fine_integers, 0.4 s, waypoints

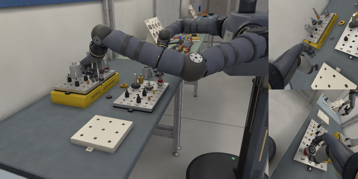R 440 -57 92, 0 0 -100, 35 94 1, 36, tips 15 21 124, 24 72 125, 6 72 125, -10 43 56, -22 42 51. L 690 300 191, 0 0 -100, -70 71 0, 31, tips 15 -23 124, 24 -69 125, 6 -70 125, -10 -40 66, -22 -39 59. Base. Camera 425 1098 504, 13 -91 -40, -99 -12 -4
44029,-5691,9229,5625,30875,87,3606,1497,2094,12431,2414,7226,12534,625,7174,12534,-1050,4333,5556,-2197,4187,5073,68998,30011,19148,-11877,29068,10,3133,1539,-2332,12419,2364,-6949,12485,640,-6982,12500,-967,-4019,6569,-2169,-3898,5949,0,0,0

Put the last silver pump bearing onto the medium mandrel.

44060,-5685,7118,5621,30871,85,3826,1502,1912,12443,2402,7403,12563,626,7335,12541,-1074,4368,5533,-2152,4182,5070,68994,29998,19152,-11875,29067,12,3134,1524,-2307,12419,2368,-6953,12483,642,-6959,12500,-972,-4010,6519,-2151,-3901,5959,3,0,-5
